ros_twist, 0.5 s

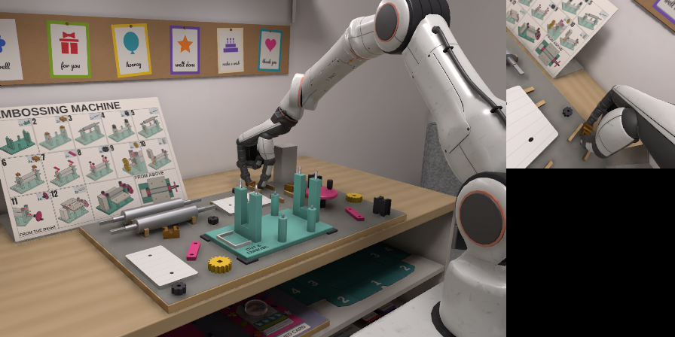R 786 -144 39, 0 1 -100, 96 29 1, 10, tips 21 43 177, 22 87 179, 9 62 105, -14 57 94, -31 55 85. Base. Camera -160 634 415, 75 -61 -27, -63 -78 2

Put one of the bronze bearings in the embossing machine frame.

twist: {linear: {x: 0.000, y: 0.000, z: 0.000}, angular: {x: 0.00, y: 0.00, z: 0.00}}
gripper: {position: 0.000}
thumb: {thumb_x: 0.002, thumb_y: 0.013, thumb_z: -0.006}
index: {index_x: 0.001, index_y: -0.013, index_z: -0.007}
middle: {middle_x: 0.001, middle_y: 0.000, middle_z: -0.015}
ring: {ring_x: 0.001, ring_y: 0.000, ring_z: -0.011}
little: {little_x: 0.002, little_y: 0.003, little_z: -0.011}
cmd_vel: {linear: {x: 0.000, y: 0.000}, angular: {z: 0.000}}
